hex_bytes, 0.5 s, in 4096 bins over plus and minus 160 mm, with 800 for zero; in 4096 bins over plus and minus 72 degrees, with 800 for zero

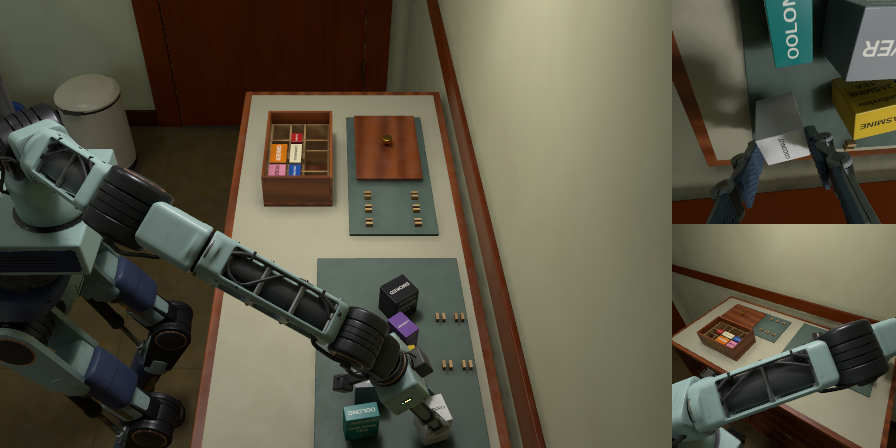R 161 993 567, 45 88 13, -29 1 96, 48. Base. Camera 1077, 0 71 71, 100 -1 0

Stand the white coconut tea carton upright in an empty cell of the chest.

6898BB5387E98057D7BA0800800800
